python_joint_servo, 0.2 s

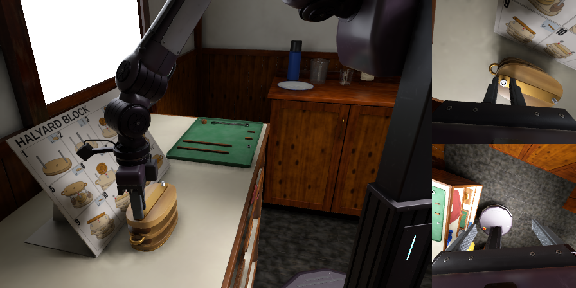R joints 137 34 -123 107 -75 35 157, 457 -164 1242, 0 0 -100, 0 -100 0, 110. L joints 53 126 -138 80 -12 31 141, -124 677 963, 1 0 -100, 99 -12 1, 21. Torso joints 880. Base. Camera -689 613 1371, 89 -16 -42, -18 -98 0
right.servo_j([2.389, 0.599, -2.145, 1.876, -1.318, 0.604, 2.732])
right.gripper.move(0.110)
left.servo_j([0.932, 2.200, -2.406, 1.392, -0.203, 0.535, 2.454])
left.gripper.move(0.021)
torso.move(0.880)
base.move(0.000, 0.000, 0.000)

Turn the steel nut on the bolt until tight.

left.servo_j([0.931, 2.199, -2.406, 1.392, -0.205, 0.537, 2.454])
left.gripper.move(0.000)
